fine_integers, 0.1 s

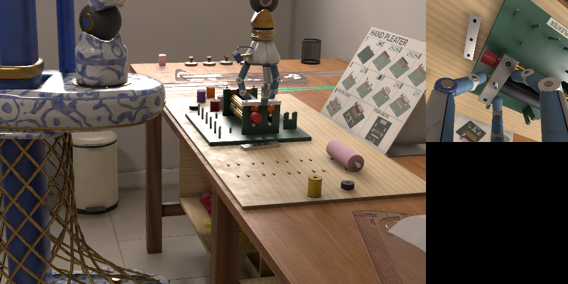R 486 -113 918, 1 -2 -100, -20 98 -2, 48, tips 0 -28 146, 29 17 147, -29 18 147. Base. Camera 325 -1908 1338, 2 96 -29, 100 -2 2
48629,-11315,91784,-3151,31207,-361,4814,0,-2845,14648,2920,1711,14651,-2894,1769,14691,0,0,0

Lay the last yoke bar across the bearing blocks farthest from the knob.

48615,-11580,93551,-1129,31357,-373,4850,0,-2886,14684,2903,1693,14730,-2916,1745,14684,2,1,0
